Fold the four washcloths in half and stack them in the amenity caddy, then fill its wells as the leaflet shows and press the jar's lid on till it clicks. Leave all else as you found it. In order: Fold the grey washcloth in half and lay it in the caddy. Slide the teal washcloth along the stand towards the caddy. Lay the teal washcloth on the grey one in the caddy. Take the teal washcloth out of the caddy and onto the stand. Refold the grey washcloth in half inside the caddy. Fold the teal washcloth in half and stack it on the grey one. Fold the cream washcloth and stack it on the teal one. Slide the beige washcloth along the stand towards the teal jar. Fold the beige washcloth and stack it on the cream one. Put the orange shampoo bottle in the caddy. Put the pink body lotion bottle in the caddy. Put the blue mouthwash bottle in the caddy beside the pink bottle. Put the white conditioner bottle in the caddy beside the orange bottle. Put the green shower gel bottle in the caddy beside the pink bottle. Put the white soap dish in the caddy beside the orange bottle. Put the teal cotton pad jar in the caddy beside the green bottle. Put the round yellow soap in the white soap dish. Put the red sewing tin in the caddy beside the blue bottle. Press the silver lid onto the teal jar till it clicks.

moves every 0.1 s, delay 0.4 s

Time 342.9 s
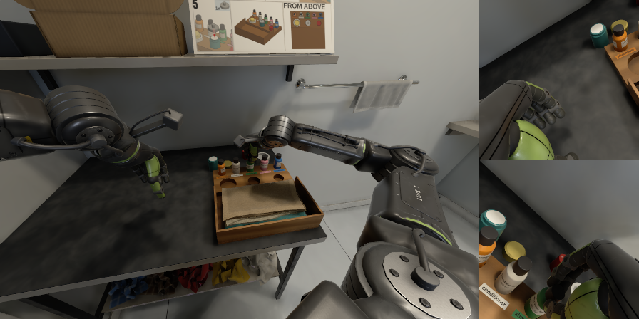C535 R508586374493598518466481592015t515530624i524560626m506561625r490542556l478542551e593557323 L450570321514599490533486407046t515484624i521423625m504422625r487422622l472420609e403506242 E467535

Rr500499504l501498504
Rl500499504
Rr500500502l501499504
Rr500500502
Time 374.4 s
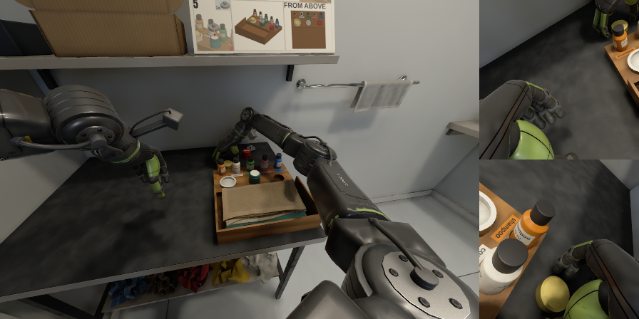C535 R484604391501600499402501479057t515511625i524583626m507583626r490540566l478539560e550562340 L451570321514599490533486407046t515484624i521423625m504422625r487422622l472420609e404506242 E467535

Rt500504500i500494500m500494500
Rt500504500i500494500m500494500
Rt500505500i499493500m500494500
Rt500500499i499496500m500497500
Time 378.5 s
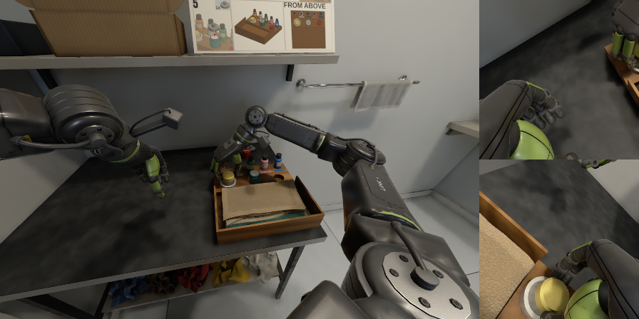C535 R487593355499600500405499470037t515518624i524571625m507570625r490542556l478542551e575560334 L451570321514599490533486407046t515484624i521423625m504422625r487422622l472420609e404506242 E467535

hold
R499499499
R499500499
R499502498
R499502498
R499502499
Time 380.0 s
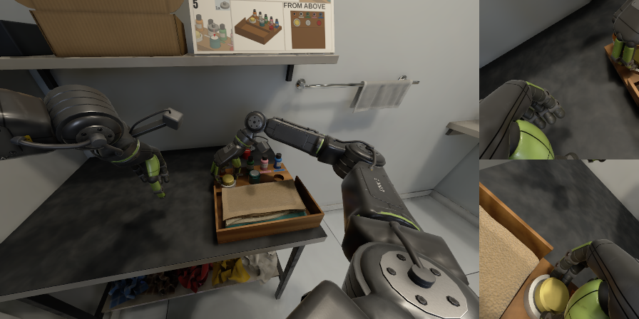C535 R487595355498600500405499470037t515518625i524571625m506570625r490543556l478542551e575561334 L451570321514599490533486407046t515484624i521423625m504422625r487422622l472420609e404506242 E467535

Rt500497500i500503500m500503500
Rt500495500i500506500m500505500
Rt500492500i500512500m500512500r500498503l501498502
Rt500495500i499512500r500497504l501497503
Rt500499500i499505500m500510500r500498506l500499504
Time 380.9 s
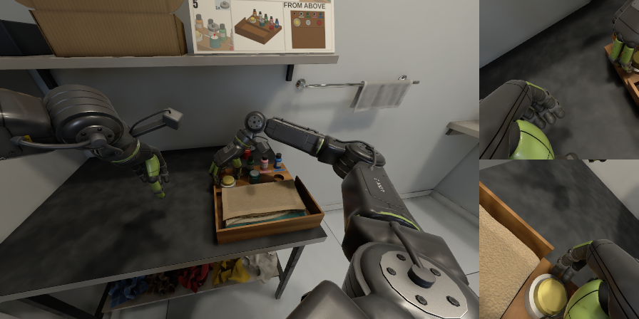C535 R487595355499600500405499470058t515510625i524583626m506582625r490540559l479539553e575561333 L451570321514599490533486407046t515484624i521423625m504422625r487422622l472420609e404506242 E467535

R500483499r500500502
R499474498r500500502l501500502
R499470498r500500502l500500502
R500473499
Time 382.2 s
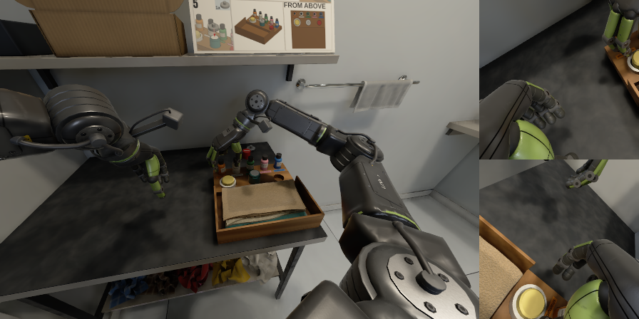C535 R487580355499600501405499470055t515512625i524582626m506582625r490540566l479539559e573556335 L451570321514599490533486407046t515484624i521423625m504422625r487422622l472420609e404506242 E467535

R512497533500513499500e500496501
R512498533501514500500e499495500
R513499533501515500500e499496500
R514500534500516500500e498497501
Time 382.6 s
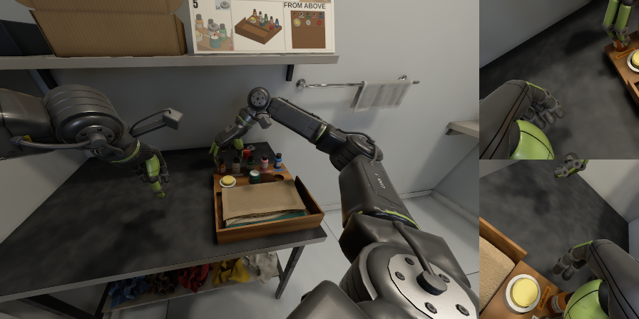C535 R490579364500600499402500481055t515512625i524582626m506582625r490540566l479539559e572556335 L451570321514599490533486407046t515484624i521423625m504422625r487422622l472420609e404506242 E467535

R514500534501517500500
R513501533501517499500
R513502531501516499500
R512504530501515500500
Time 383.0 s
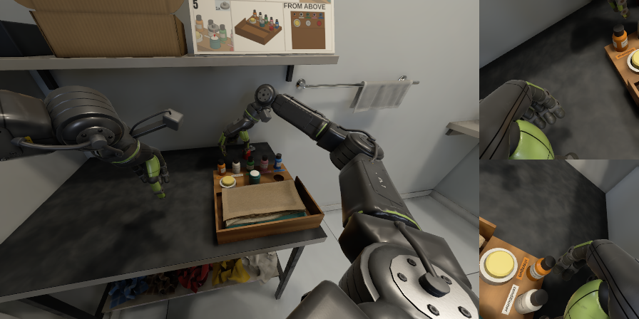C535 R495579379500600499400500502055t515512625i524582626m506582625r490540566l479539559e572554335 L451570321514599490533486407046t515484624i521423625m504422625r487422622l472420609e404506242 E467535

R511507528501514500500
R510512525501512500500
R508517520501510499500
R506521517501508499500
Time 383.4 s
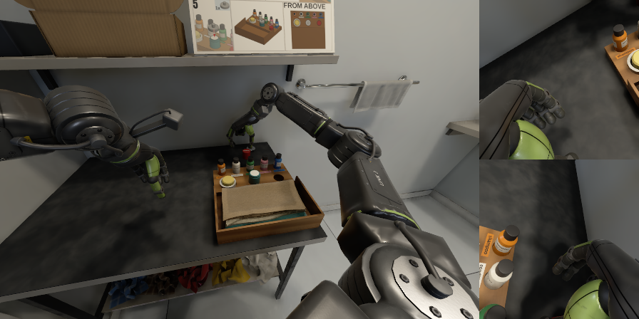C535 R501580393500600499403500526055t515512625i524582626m506582625r490540566l479539559e570554336 L451570321514599490533486407046t515484624i521423625m504422625r487422622l472420609e404506242 E467535

R504518511500505500500
R503512507500503500500
R501506503501502500500
hold
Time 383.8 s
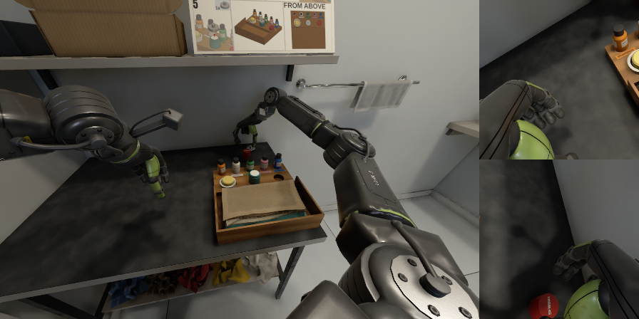C535 R504587404501600499409501542055t515512625i524582626m506582625r490540566l479539559e568556337 L451570321514599490533486407046t515484624i521423625m504422625r487422622l472420609e404506242 E467535

hold
hold
hold
R499501499
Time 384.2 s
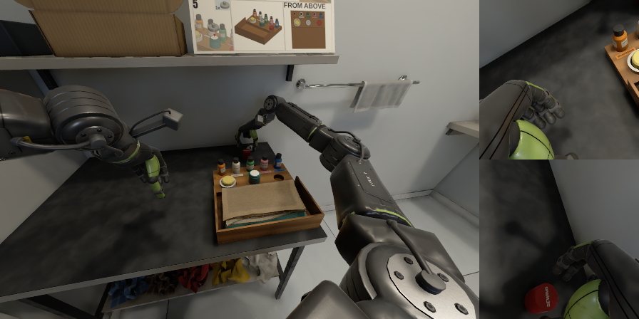C535 R505592407500600500411500546055t515512625i524582626m506582625r490540566l479539559e567557337 L451570320514599490533486407046t515484624i521423625m504422625r487422622l472420609e404506242 E467535

R499504499
R499506499501500501500
R500508499
R500509499
R500509499
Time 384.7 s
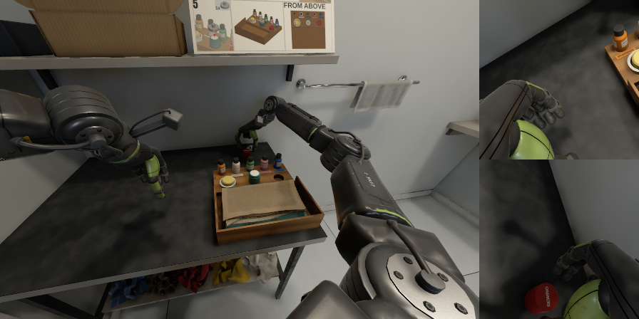C535 R505593407500600500411500546055t515512625i524582626m506582625r490540566l479539559e567558337 L451570321514599490533486407046t515484624i521423625m504422625r487422622l472420609e404506242 E467535

R499507499
R500503499
R500500498
R500499498
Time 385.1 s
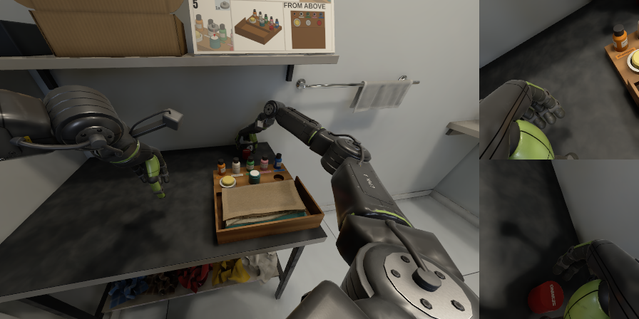C535 R505597408499600500411499546055t515512625i524582626m506582625r490540566l479539559e568560336 L451570321514599490533486407046t515484624i521423625m504422625r487422622l472420609e403506242 E467535

hold
Rt500504500i500495500m500495500
hold
Rt500504500i500495500m500495500
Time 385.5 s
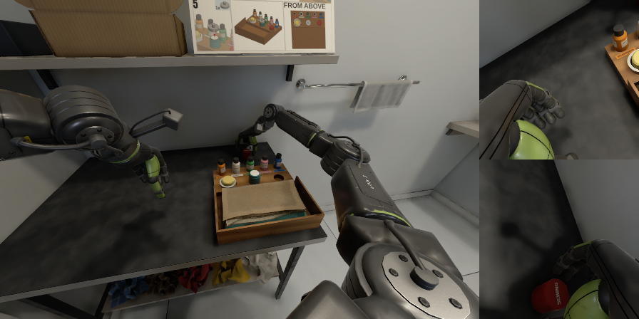C535 R505599407499600500411499546055t515512625i524582626m506582625r490540566l479539559e568560336 L451570321514599490533486407046t515484624i521423625m504422625r487422622l472420609e404506242 E467535

Rt500504500i500495500m500495500
Rt500504500i500495500m500495500
Rt500505500i500495500m500495500
Rt500505500i500494500m501495500
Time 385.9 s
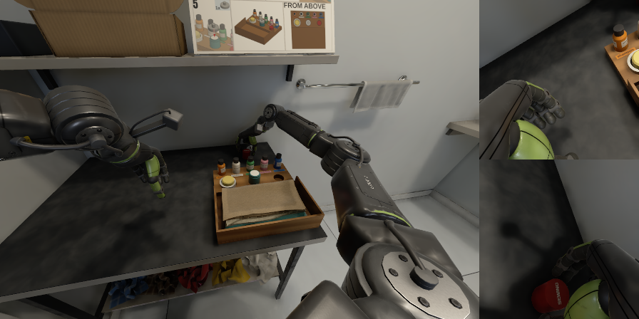C535 R505599408499600500411499546047t515515625i524577626m506577625r490540566l479539559e568560336 L451570321514599490533486407046t515484624i521423625m504422625r487422622l472420609e404506242 E467535

Rt500505500i500494500m501495500
Rt500506500i500494500m500495500
Rt500504499i500498499m500499499
Rt500509498i499497499m500497499r500500499l500500499
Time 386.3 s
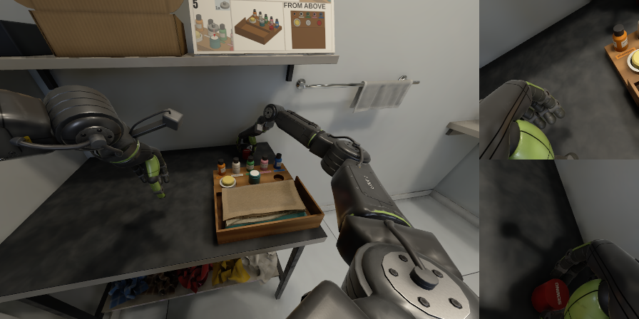C535 R505599408499600500411499546036t515520625i524571626m506571625r490540566l479539559e568560336 L451570321514599490533486407046t515484624i521423625m504422625r487422622l472420609e404506242 E467535

Rt501515496i499494498m500495497r500500497l501500497
Rt501516496i499493498m500493498
Ri499491498m499492497r500500497
Rr500500497l501501498
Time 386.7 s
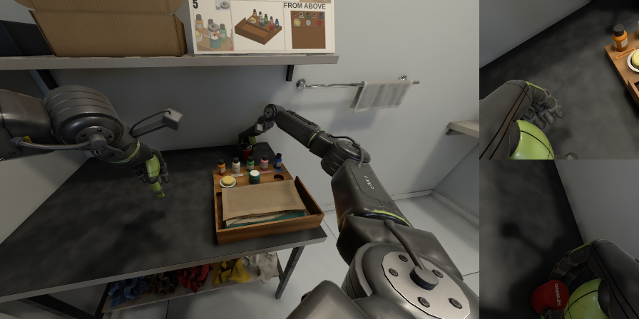C535 R505599408499600500411499546033t515522625i524569625m506570625r490540566l479539559e568560336 L451570321514599490533486407046t515484624i521423625m504422625r487422622l472420609e404506242 E467535

Rl501500498
Rm500493498r500500497l500500498
Rr500500497l500500498
hold
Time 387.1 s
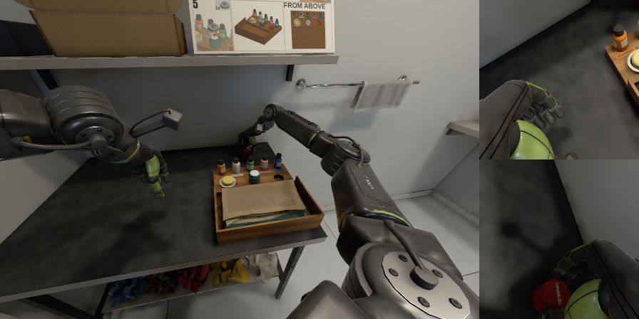C535 R505599408499600500411499546031t515523624i524569625m506569625r490540562l479539556e568560336 L451570321514599490533486407046t515484624i521423625m504422625r487422622l472420609e404506242 E467535

R500497499r500501497l500501498
R500491499
R500484498e499490502
R503478496
R508475494r499501499l500501499
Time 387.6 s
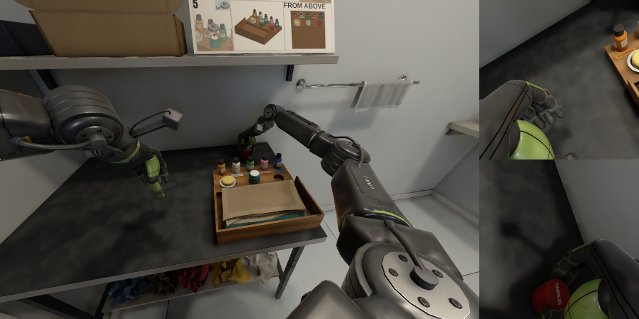C535 R505599408499600500411499546031t515523624i524568625m506569625r490540559l479540553e568560336 L451570321514599490533486407046t515484624i521423625m504422625r487422622l472420609e404506242 E467535

R515475490
R520477486500501500500
R522479484r500502499
R520480482500501501500
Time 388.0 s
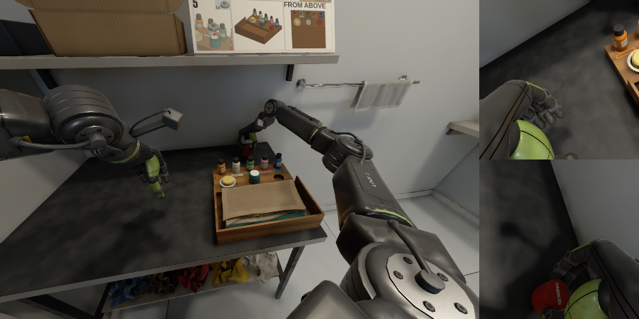C535 R506592407499600500411499546031t515523624i524568625m506569625r491541557l479540552e570556336 L451570320514599490533486407046t515484624i521423625m504422625r487422622l472420609e404506242 E467535

R519482481
R520483481499501500500
R519485480
R518487478
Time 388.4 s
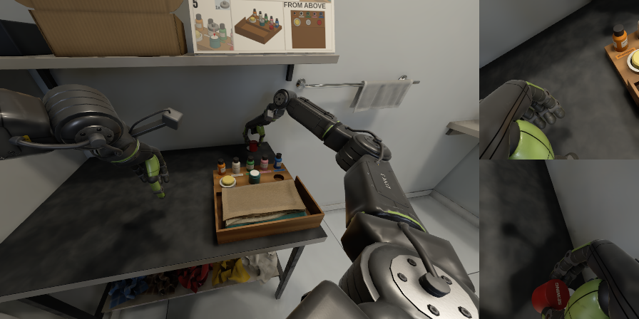C535 R515583401499600501412499547031t515523624i524568625m506569625r490542556l478541551e579554331 L451570321514599490533486407046t515484624i521423625m504422625r487422622l472420609e403506242 E467535

R516491475500499500500
R514494472500497500500
R511496470500492500500
R509497469499487500500
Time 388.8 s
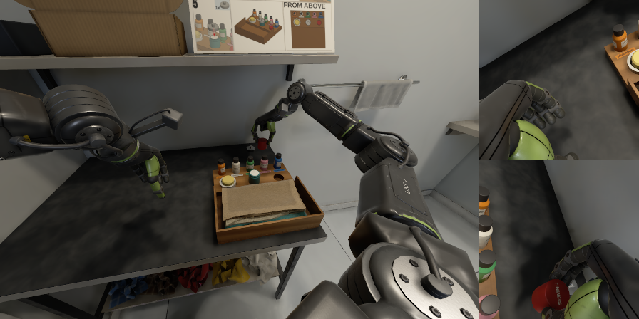C535 R523577393499600500413499549031t515523624i524568625m506569625r490543556l478541551e588553326 L450570321514599490533486407046t515484624i521423625m504422625r487422622l472420609e403506242 E467535

R508498471499485500500
R508498473500484500500
R508500476500483500500
R508504479499483500500
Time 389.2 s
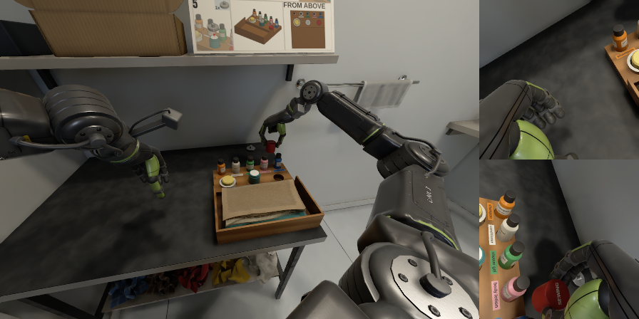C535 R529575382499600501409499541031t515523624i524568625m506569625r490543556l478541551e597554319 L450570321514599490533486407046t515484624i521423625m504422625r487422622l472420609e403506242 E467535

R507507482499484500500
R505510484500485500500
R504514488500488500500
R503518491500492500500
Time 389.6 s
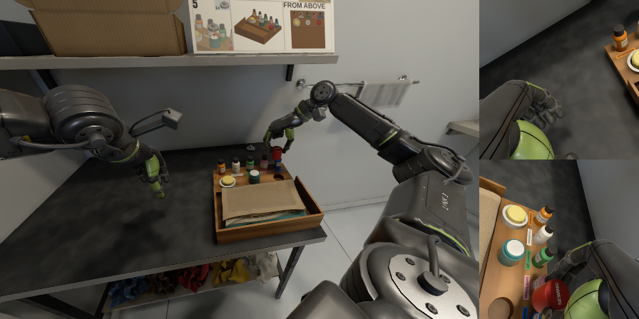C535 R533575371499600500402499518031t515523624i524568625m506569625r490543556l478541551e601554315 L450570321514599490533486407046t515484624i521423625m504422625r487422622l472420609e403507242 E467535

R502520495500495500500
R501521496500497500500
R500519497
R500513498500499500500
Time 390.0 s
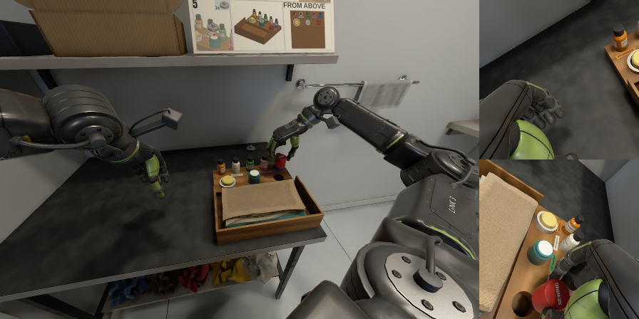C535 R535581365499600500400499498031t515523624i524568625m506569625r490543556l478541551e603554312 L450570321514599490533486407046t515484624i521423625m504422625r487422622l472420609e403506242 E467535

R500506499
hold
hold
hold
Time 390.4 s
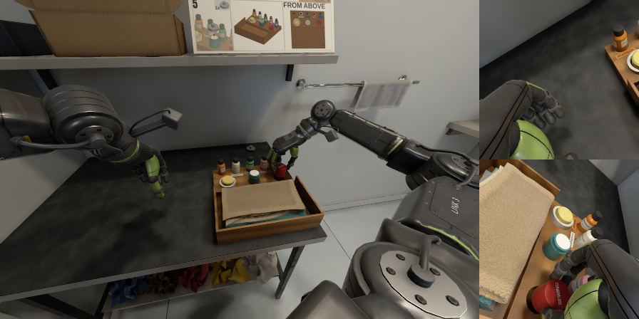C535 R536590364499600500400499494031t515523624i524568625m506569625r490543556l478541551e604554311 L450570321514599490533486407046t515484624i521423625m504422625r487422622l472420609e403506242 E467535

R499499498
R498500498
hold
R499500499
R499501499
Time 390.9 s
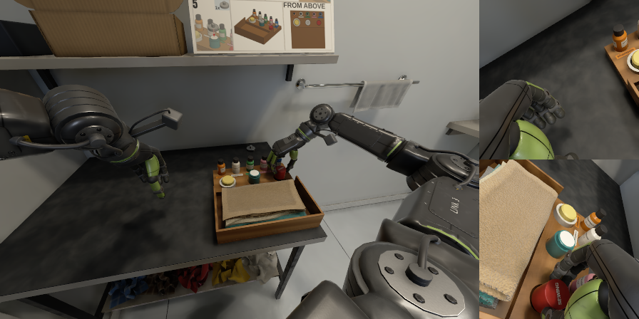C535 R536591364498600500400498493031t515523624i524568625m506569625r490543556l478541551e604554311 L450570321514599490533486407046t515484624i521423625m504422625r487422622l472420609e403506242 E467535

R500503499
R500503499
R500502499
hold
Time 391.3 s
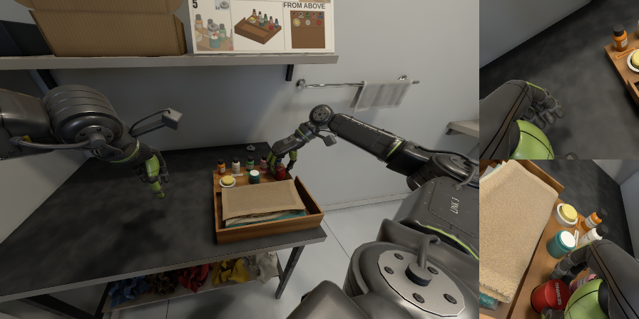C535 R535592364499600500400499494031t515523624i524568625m506569625r490543556l478541551e604554311 L450570321514599490533486407046t515484624i521423625m504422625r487422622l472420609e403506242 E467535

hold
hold
R499501499
R499503499
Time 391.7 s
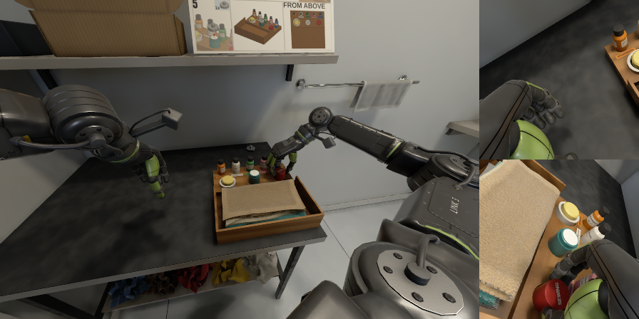C535 R535594364498600500400498494031t515523624i524568625m506569625r490543556l478541551e605555310 L450570321514599490533486407046t515484624i521423625m504422625r487422622l472420609e403506242 E467535

R500504499
R500504499
R500503499
R500502498
hold
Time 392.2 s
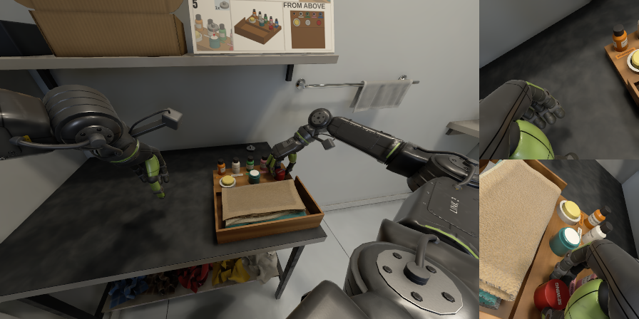C535 R535595364498600500400498493031t515523624i524568625m506569625r490543556l478541551e605555310 L450570321514599490533486407046t515484624i521423625m504422625r487422622l472420609e403506242 E467535

R499499499
hold
hold
Rt501511498i499493499m500495499
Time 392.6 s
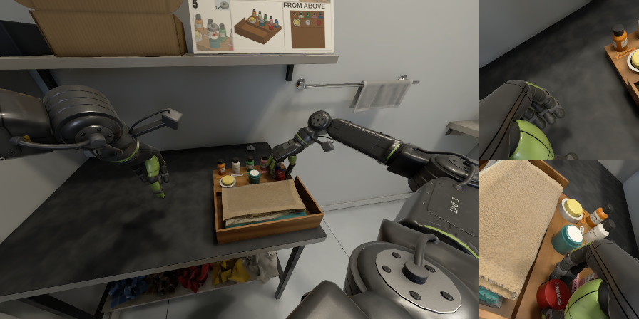C535 R535596364498600500400498494031t515523624i524568625m506569625r490543556l478541551e605555310 L450570321514599490533486407046t515484624i521423625m504422625r487422622l472420609e403506242 E467535

Rt500504500i500498500m500498500
Rt500499500i500501500m500501500
Rt500497500i500503500m500503500
Rt500495500i500505500m500505500
Rt500492500i500510500m500509500r500498504l500500503
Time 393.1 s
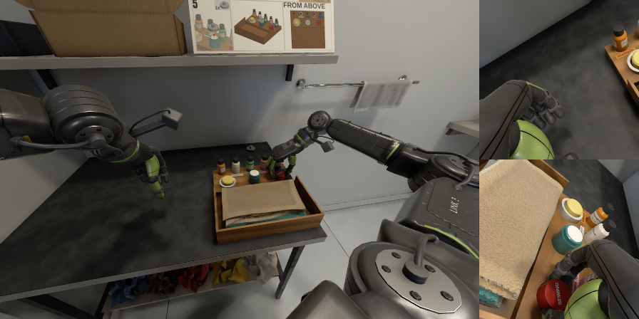C535 R535596364498600500400498494032t515522624i524569626m506569625r490543556l478541551e605555310 L450570321514599490533486407046t515484624i521423625m504422625r487422622l472420609e403506242 E467535

R500499499t500495500i500507500m500506500r500499504l500499503
Rr500498507l501498506
Rl500499503
Rr500500504l500500503
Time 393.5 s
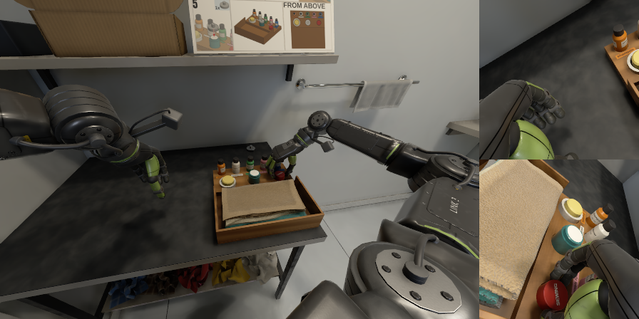C535 R535596364498600500400498494042t515517625i524574626m506575626r490543556l478541551e605555310 L450570321514599490533486407046t515484624i521423625m504422625r487422622l472420609e403506242 E467535

Rt500501500r500500502l500500502
Rr500500502
R500497499
R500491499r500500502l500500501
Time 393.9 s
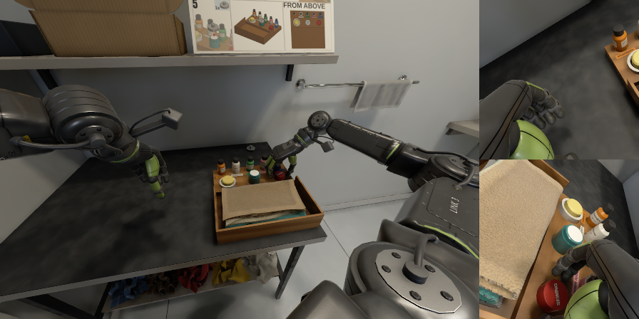C535 R535596364498600500400498494049t515515625i524578626m506578625r490541563l478540557e605555310 L450570321514599490533486407046t515484624i521423625m504422625r487422622l472420609e403506242 E467535

R499483499r500499501
R499474499
R499468499
R499470499l501499501
R499476499
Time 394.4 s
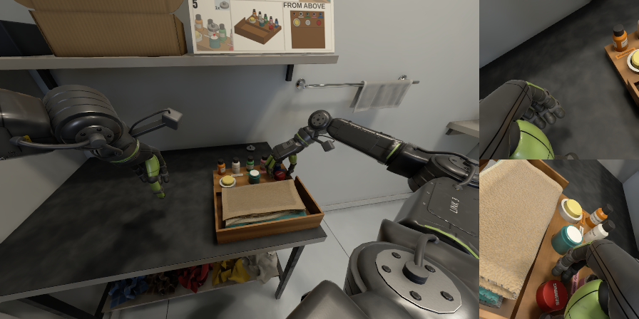C535 R536594364499600500400498493048t515515625i524578626m506578625r490541566l478540559e605554310 L450570321514599490533486407046t515484624i521423625m504422625r487422622l472420609e403506242 E467535

R499486499
hold
hold
hold
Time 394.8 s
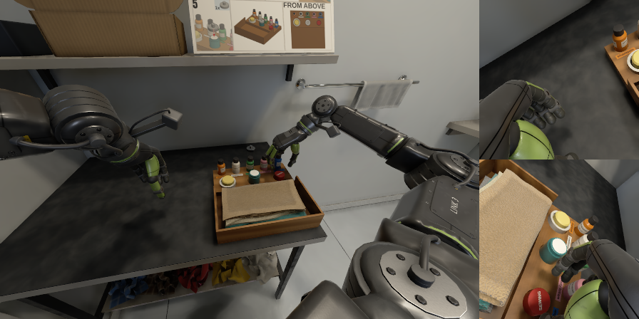C535 R535582364499600500400499494048t515515625i524578626m506578625r490540566l479539559e603554312 L450570321514599490533486407046t515484624i521423625m504422625r487422622l472420609e403507242 E467535

R497498506500504500500i500499500
R494497515500508500500t500501500m500499500
R490496523499512499500t500506499i500496499m500497499l500501499e487499513
R488496528499514499500t500501500i500499500m500499500l500501500e486497515 Le501499502
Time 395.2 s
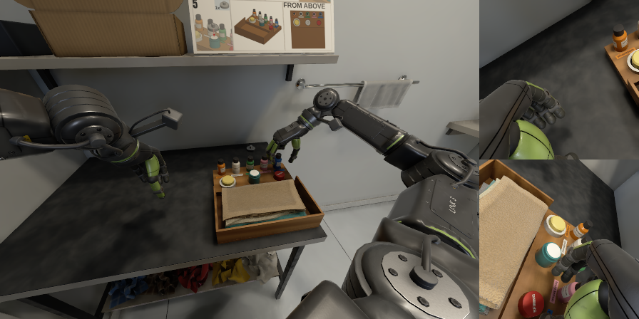C535 R535580364499600500400499493048t515515625i524578626m506578625r490540566l479539560e603554313 L450570321514599490533486407046t515484624i521423625m504422625r487422622l472420609e403506242 E467535

R488497529500515499500t500505499i500497499m500498499l500500499
R489497528500516499500t500499500i499500500m500501500l500500501
R489498525500517500500t500504500i500497500m500498500l500499500
R489499523501517500500t500501500m500498500
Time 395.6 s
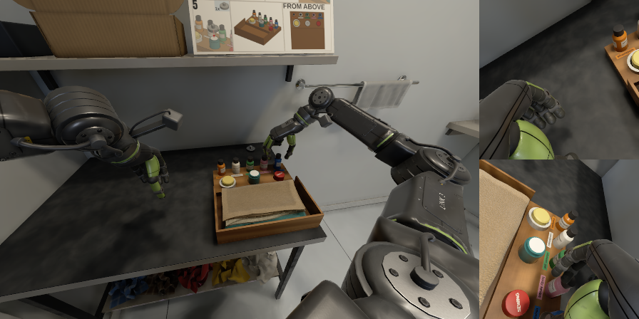C535 R532580373499600498400499510042t515519624i524576625m506576625r490540566l479539559e598554318 L450570321514599490533486407046t515484624i521423625m504422625r487422622l472420609e403507242 E467535

R490501520501517499500t500503500m500498500
R491501519501517499500t500501500i500499500m500498500
R491502519501517500500t500503500i500498500l500501500
R491503519501517500500t500500501m500498500
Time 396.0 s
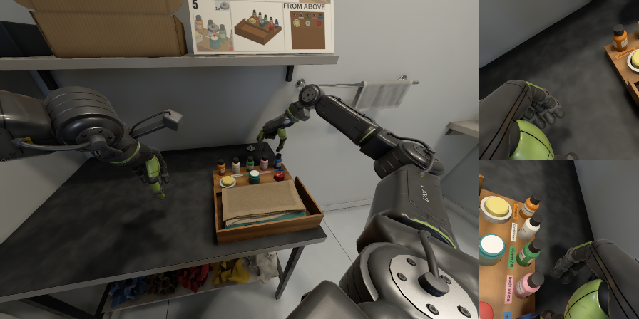C535 R527580385500600498406500534039t515521624i524574625m506575625r490540566l479539559e592554323 L450570321514599490533486407046t515484624i521423625m504422625r487422622l472420609e403507242 E467535

R491504519501516500500t500503500i500498500
R491504520501515500500t500499500m500498500
R491504521501514500500
R490505522501513499500t500501500m500501500
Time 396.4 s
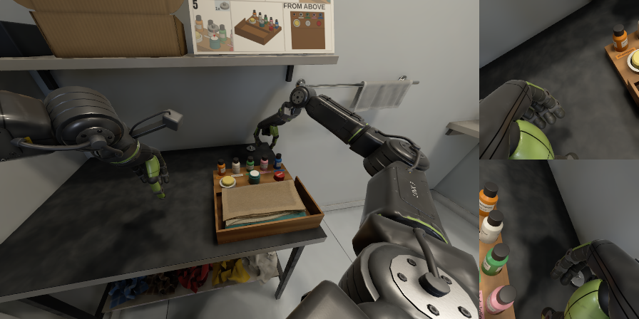C535 R523581394500600498418501557035t515523624i524572625m506573625r490540566l478539559e588554326 L450570321514599490533486407046t515484624i521423625m504422625r487422622l472420609e403507242 E467535

R490507524500512499500t500501500m500499500
R490510526500511500500t500501500m500501500e477498512 Le502500501
R490513527501509500500m500499500
R491515528501508499500
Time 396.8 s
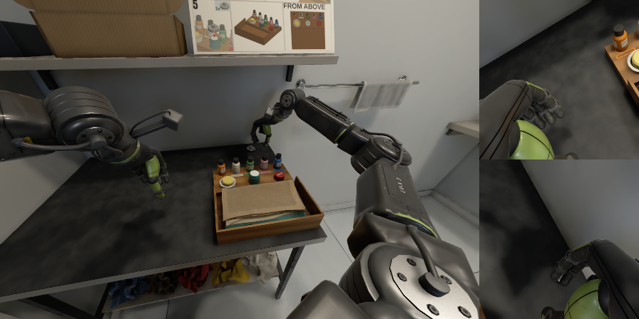C535 R519584404500600499432501573034t515522624i524571625m506571625r490540566l478539559e581555330 L450570321514599490533486407046t515484624i521423625m504422625r487422622l472420609e403507242 E467535

R491516527501508499500
R492514524501506500500
R494511518501504500500
R496507512
